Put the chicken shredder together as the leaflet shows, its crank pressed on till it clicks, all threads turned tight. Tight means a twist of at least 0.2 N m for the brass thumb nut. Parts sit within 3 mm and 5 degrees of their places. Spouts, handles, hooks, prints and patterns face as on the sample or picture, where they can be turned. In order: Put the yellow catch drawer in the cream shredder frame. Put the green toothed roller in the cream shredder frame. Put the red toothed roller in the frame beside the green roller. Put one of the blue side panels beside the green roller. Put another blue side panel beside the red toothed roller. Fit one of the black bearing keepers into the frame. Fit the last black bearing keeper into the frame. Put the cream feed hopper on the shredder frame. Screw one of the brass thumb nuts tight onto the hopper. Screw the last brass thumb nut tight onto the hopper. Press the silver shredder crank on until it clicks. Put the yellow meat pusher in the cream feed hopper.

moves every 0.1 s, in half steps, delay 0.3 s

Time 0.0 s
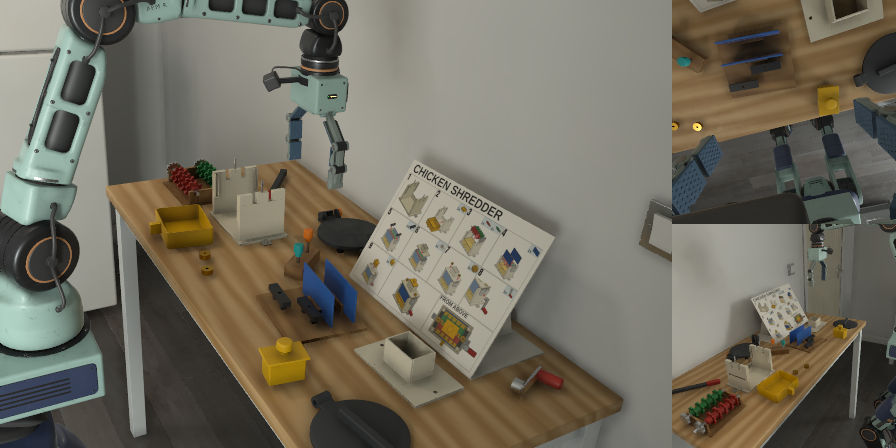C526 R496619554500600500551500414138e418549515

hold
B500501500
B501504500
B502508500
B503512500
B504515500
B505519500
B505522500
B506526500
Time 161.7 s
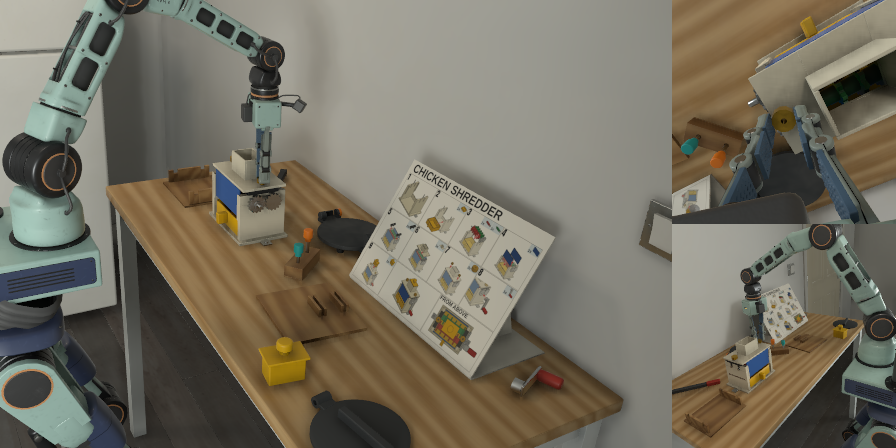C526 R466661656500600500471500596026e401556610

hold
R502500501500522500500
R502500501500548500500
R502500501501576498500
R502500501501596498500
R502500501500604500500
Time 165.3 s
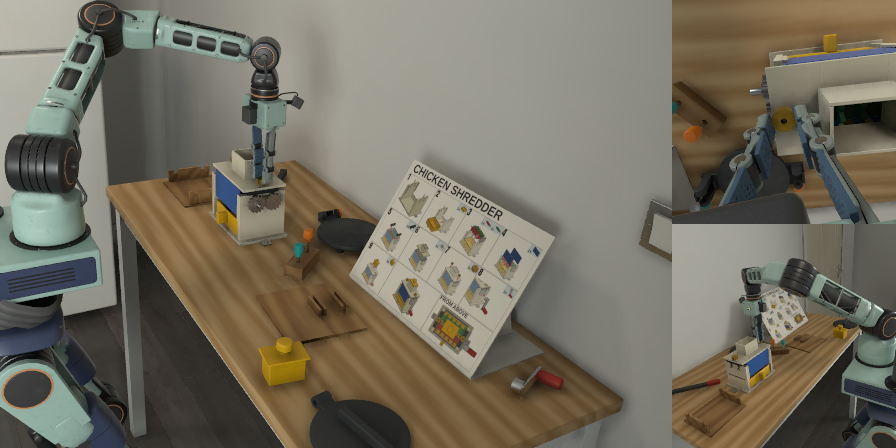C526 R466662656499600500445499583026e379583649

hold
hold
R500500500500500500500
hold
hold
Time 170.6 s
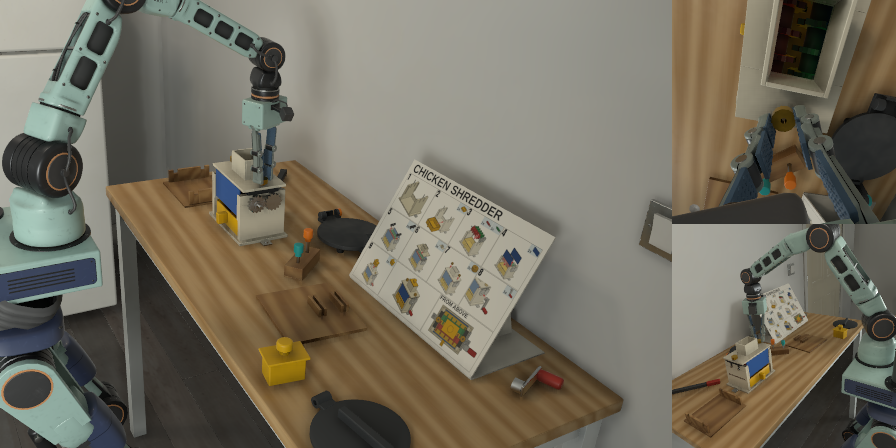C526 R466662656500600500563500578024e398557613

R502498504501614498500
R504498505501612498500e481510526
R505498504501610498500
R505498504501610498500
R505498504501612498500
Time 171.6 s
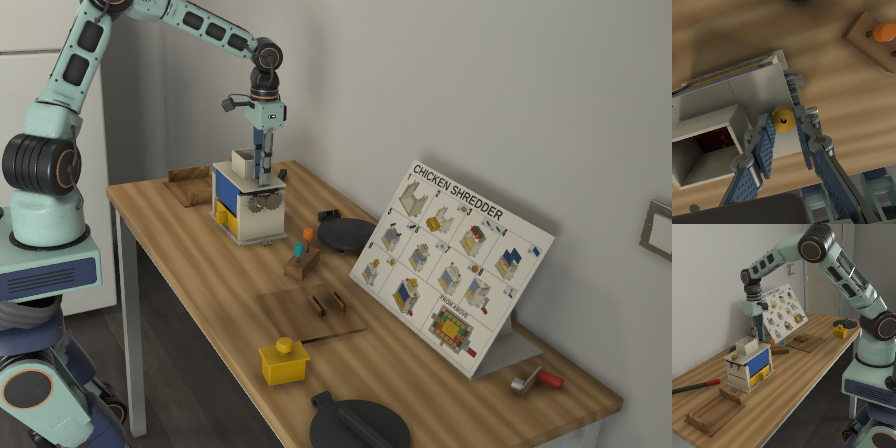C526 R465662656499600500538500407024e390562626

R507496500501612496500e481524531
R508496499501612496500
R508496499500612497500
R508496499500612497500e485532534
R508494499501612496500
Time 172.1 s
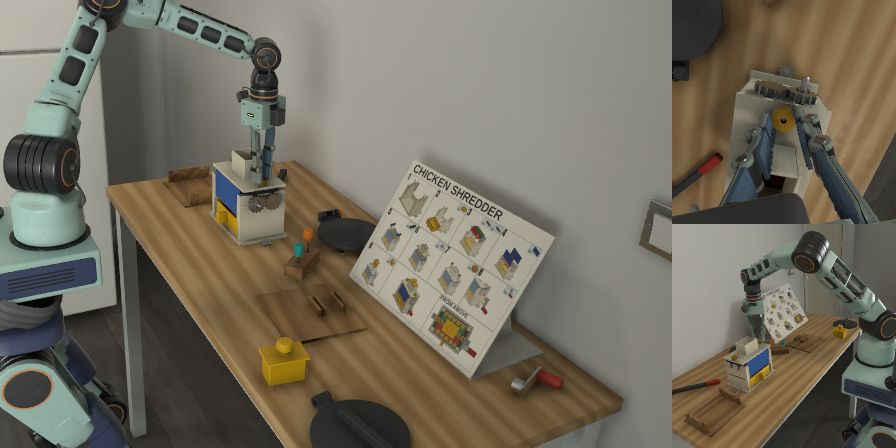C526 R465662657499600500438500421024e384568634

R507494498501612496500e483534532
R507494498501612498500
R507494498500612497500
R506494499500614497500e488538529
R504494498500614497500
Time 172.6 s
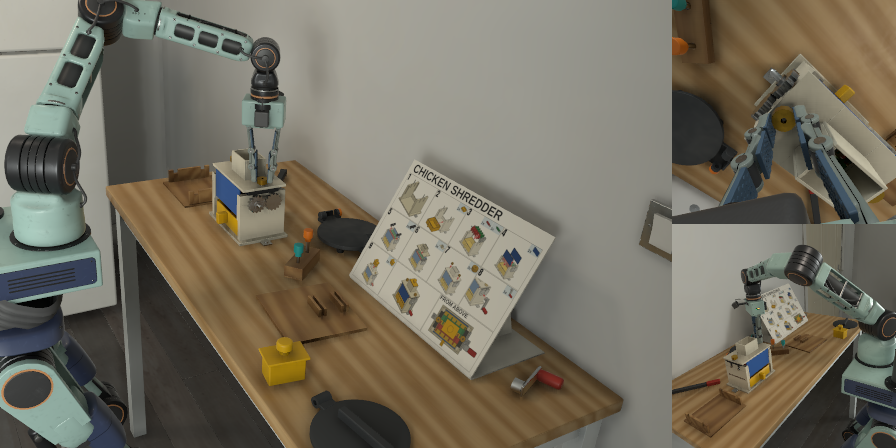C526 R465663657499600501401499513024e381576643

R504494498501610498500
R503494500501588498500e494528518
R503494500501564498500
R504494501500534497500
R504492501500512497500
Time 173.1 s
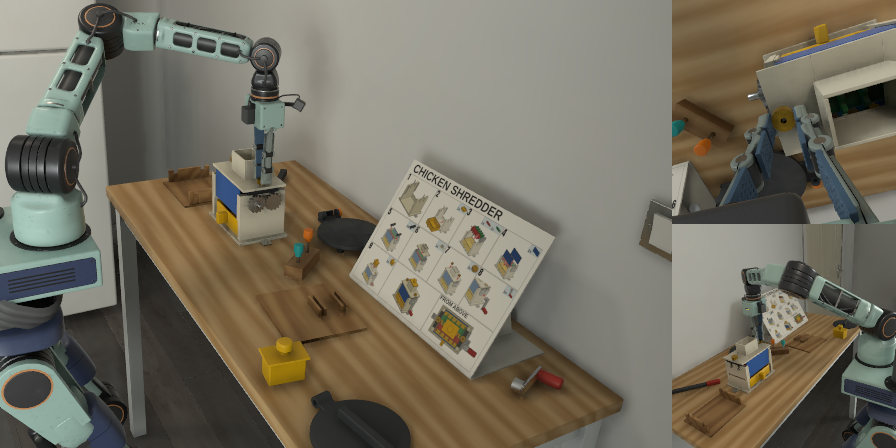C526 R466663657499600500459499591024e379585649

hold
hold
R500500500500500500500
hold
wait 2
R502496501500496500510
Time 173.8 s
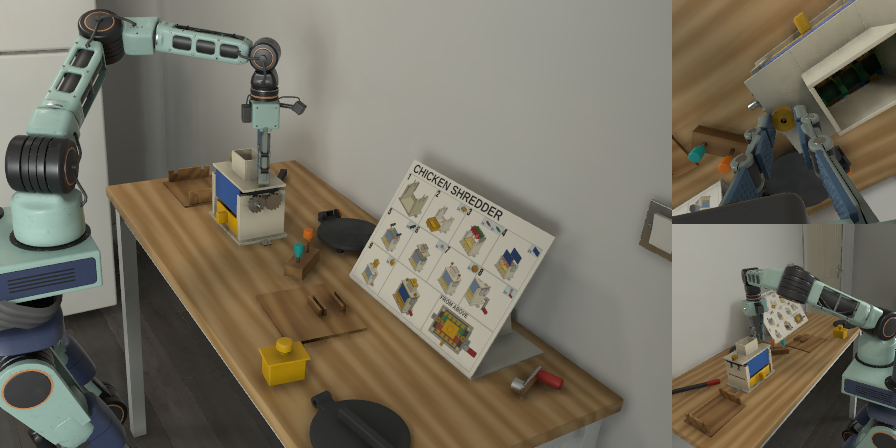C526 R466663656500600500481500598024e378588651

R502494501501490498508
R502494501501472498500
R501498498500452500500
R501500498497424500500
R500502500497402500500e506474482
R499500502500390500500
R500500500500388500500e506466475
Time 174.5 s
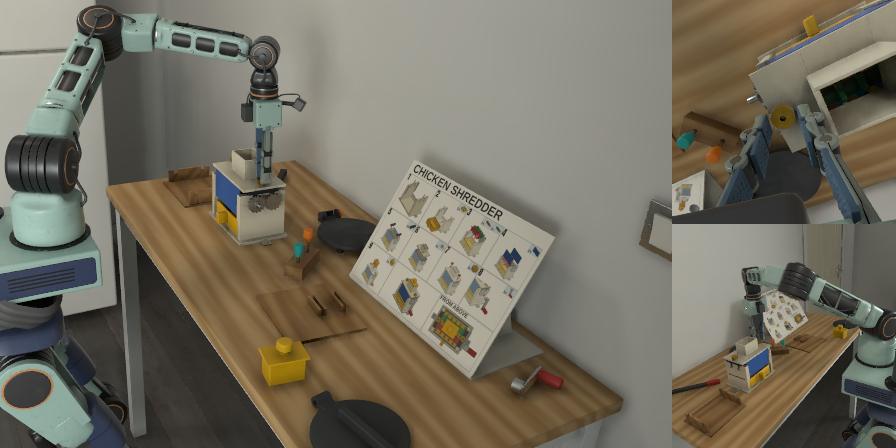C526 R466662657500600501461499592032e378585650

R500500497498388499500
R500500500497390500500
R500500500497390500500e513470472
R500500500500388500500
R500500497500388500500e515470471
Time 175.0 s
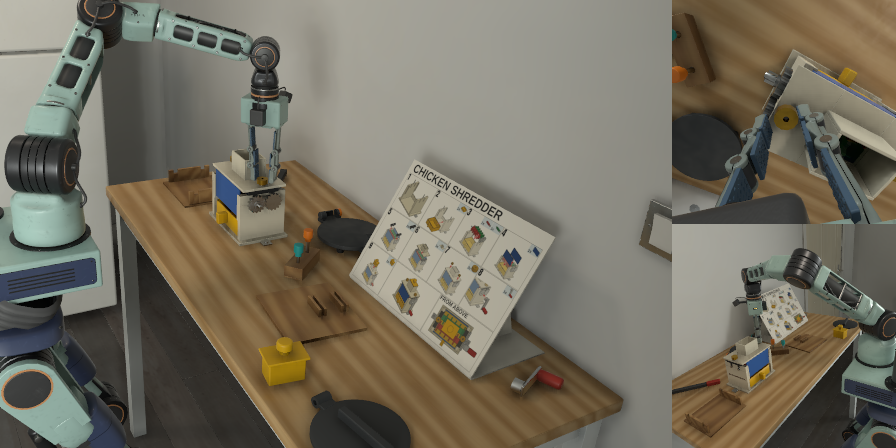C526 R466662657500600501402500518032e380577643

R501500498499388502500
R499502502497390500500
R499500502500390500500
R500500500500390500500e516478469
R501500498500388500500
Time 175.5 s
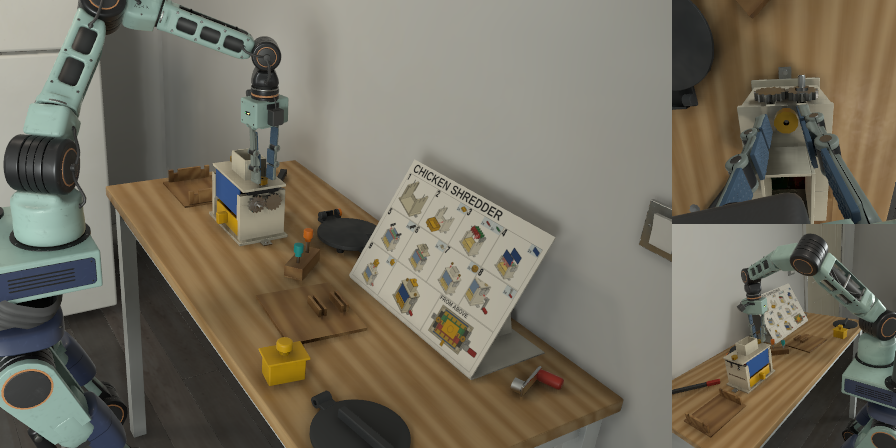C526 R466662656500600500435500424032e384569636

R500500500499388502500
R500500500499388502500e516484475
R500500500500390500500
R497502500500390500500
R500500500500388500500
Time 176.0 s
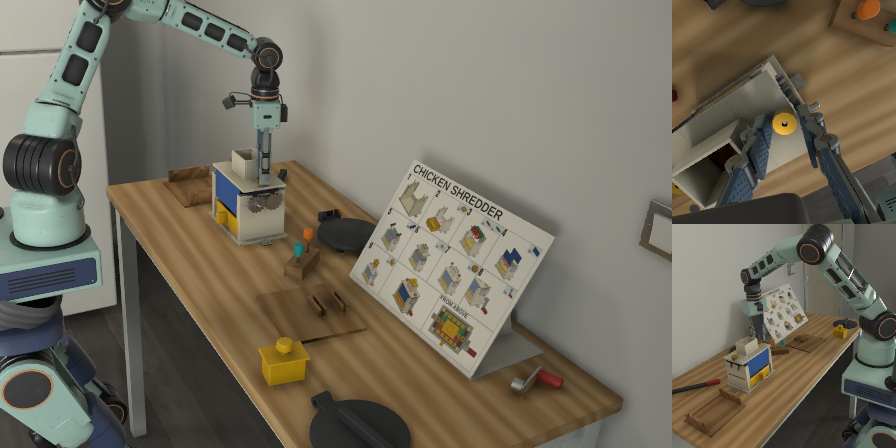C526 R466662657500600500532500405032e389562627

R500500500500388500500e514492478
R500500500500388500500
R499502502498388499500
R500500500498388499500
R500500500499390502500e513494482
